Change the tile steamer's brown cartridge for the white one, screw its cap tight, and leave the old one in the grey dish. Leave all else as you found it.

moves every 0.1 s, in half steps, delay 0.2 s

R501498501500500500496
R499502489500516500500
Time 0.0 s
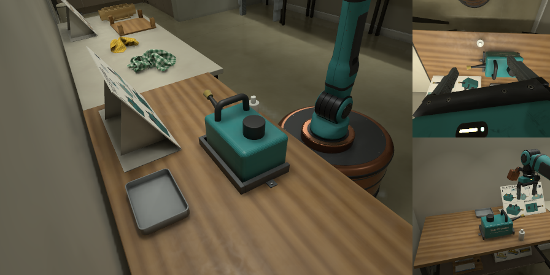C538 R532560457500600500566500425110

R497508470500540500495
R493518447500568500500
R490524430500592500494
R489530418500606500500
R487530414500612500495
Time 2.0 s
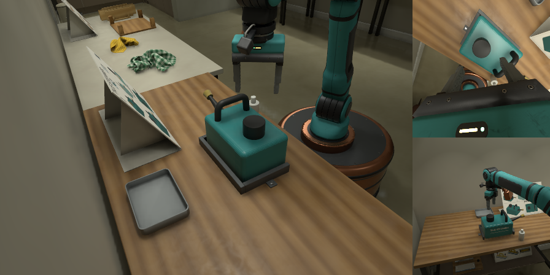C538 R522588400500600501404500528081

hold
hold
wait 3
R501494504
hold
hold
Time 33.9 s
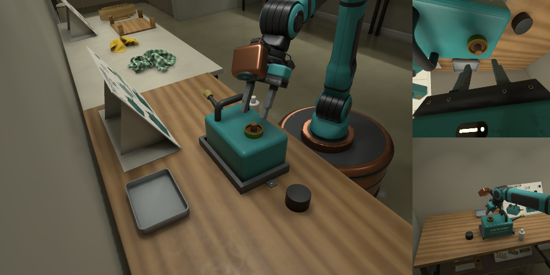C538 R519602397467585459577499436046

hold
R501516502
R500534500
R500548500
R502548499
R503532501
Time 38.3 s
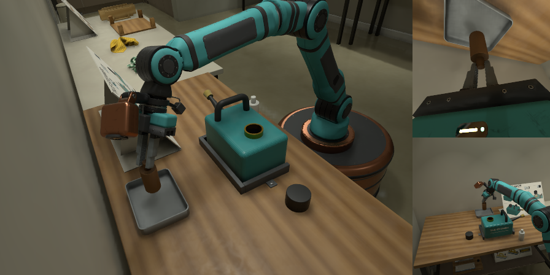C538 R452613368475585453588500453017

hold
R503496501
R504496499
hold
hold
R503496501
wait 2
R501514502
R501532502
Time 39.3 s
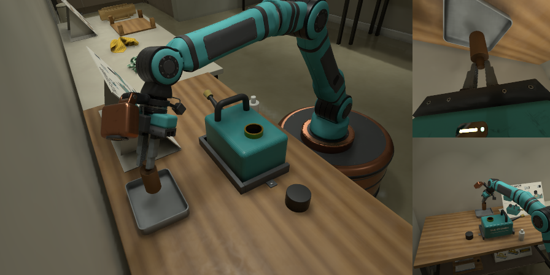C538 R452613368475585453588500453017

R501550502
R503556501
R503552501
R503542501499500498500
R503526501
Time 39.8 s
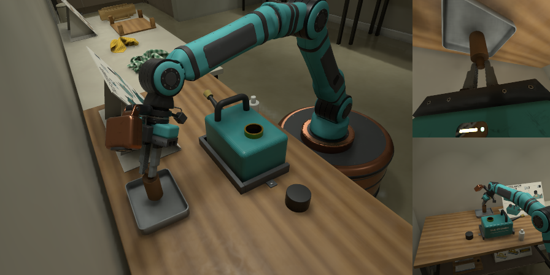C538 R452621368475585453588500453017

hold
hold
hold
R502500499502500499533
hold
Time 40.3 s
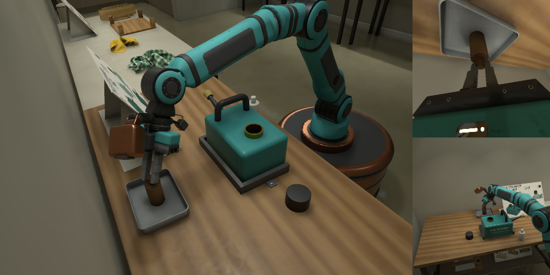C538 R452625368475585453588500453017

hold
R501496502
hold
hold
hold
R503464501
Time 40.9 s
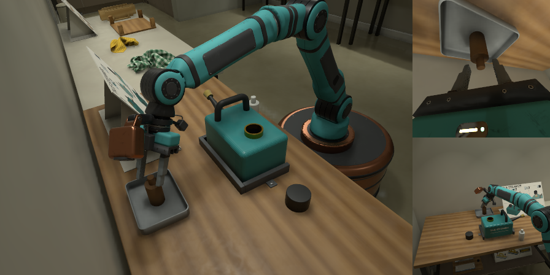C538 R452626368476585453588500453050

R506430504
R517400518500502500500
R531390536500504500500
R550396559500508500500
R565406577500512500500
R579420590502514499500
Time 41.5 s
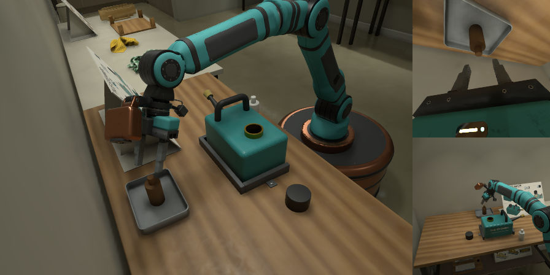C538 R454613370475585454588500452050

R585432598502514499500
R590444604502514499500
R592452606502514499500
R593458607502516499500
R592466609504516498500
